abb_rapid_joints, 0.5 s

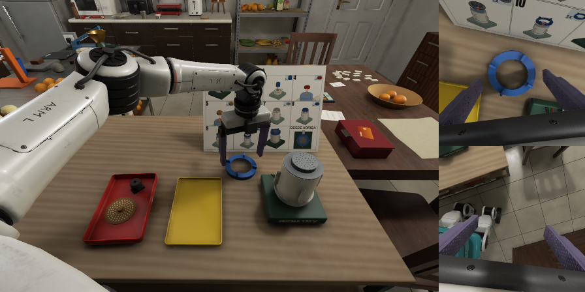R joints 8 137 24 105 -35 101 -152, 301 -322 403, 0 0 -100, 0 -100 0, 128. L joints 95 21 -110 57 -76 78 80, 599 187 55, -1 0 -100, 72 -69 0, 118. Torso joints 372. Base. Head 27 41. Camera 145 38 509, 67 34 -66, 45 -89 0
T_ROB_R: MoveAbsJ [7.5,136.8,23.6,104.9,-35.5,101.1,-152.1], vmax, fine, tool0;
T_ROB_R: g_MoveTo 128.0;
T_ROB_L: MoveAbsJ [94.9,21.1,-110.0,57.2,-75.7,77.6,79.8], vmax, fine, tool0;
T_ROB_L: g_MoveTo 117.7;
Set_torso [372.0];
Set_base [0.0,0.0,0.0];
Set_head [26.9,40.9];

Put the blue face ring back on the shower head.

T_ROB_R: MoveAbsJ [7.4,136.8,23.7,104.8,-35.5,101.1,-152.2], vmax, fine, tool0;
T_ROB_L: MoveAbsJ [93.3,20.8,-110.4,56.9,-76.5,75.9,79.9], vmax, fine, tool0;
Set_base [-0.1,0.0,0.0];
